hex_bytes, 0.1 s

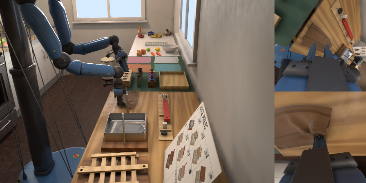R -126 688 1408, 1 99 13, -7 13 -99, 4. L -94 534 1624, 35 86 -37, 38 -50 -78, 30. Base. Camera 709, -1 40 92, 100 3 0

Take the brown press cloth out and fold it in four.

80A7E17997D37FB801EF5800800800800800800AE5800800800
